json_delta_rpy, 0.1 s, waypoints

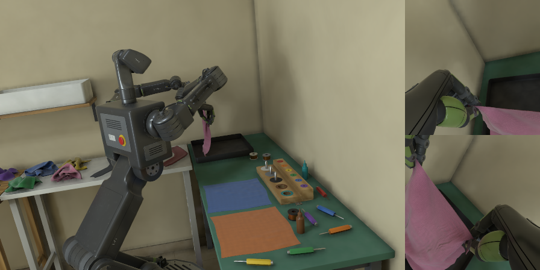R 514 72 205, 19 2 -98, 94 -28 17, 0, tips 16 47 123, 22 53 127, 3 45 125, -13 47 122, -28 49 109. L 621 215 241, 11 -19 -98, -98 14 -13, 0, tips 12 -44 124, 22 -51 126, 2 -49 125, -13 -47 122, -28 -48 109. Base. Camera -694 -1220 663, 64 71 -29, 71 -69 -12

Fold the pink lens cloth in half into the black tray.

{"right": {"position": {"x": 18.5, "y": -15.0, "z": -15.7}, "rotation": {"roll": 0.3, "pitch": 0.4, "yaw": -0.1}, "grip": 0.01, "thumb": {"thumb_x": 5.2, "thumb_y": 35.6, "thumb_z": -22.8}, "index": {"index_x": -4.0, "index_y": -27.6, "index_z": -13.8}, "middle": {"middle_x": 2.8, "middle_y": -9.7, "middle_z": -5.8}, "ring": {"ring_x": 0.0, "ring_y": 0.5, "ring_z": 0.0}, "little": {"little_x": 0.1, "little_y": 0.0, "little_z": 0.0}}, "left": {"position": {"x": 18.2, "y": -14.7, "z": -16.1}, "rotation": {"roll": -0.2, "pitch": 0.1, "yaw": 0.0}, "thumb": {"thumb_x": 8.1, "thumb_y": -38.3, "thumb_z": -22.9}, "index": {"index_x": -3.5, "index_y": 24.9, "index_z": -12.6}, "middle": {"middle_x": 3.5, "middle_y": 11.1, "middle_z": -6.1}, "little": {"little_x": 0.1, "little_y": 0.0, "little_z": 0.0}}}
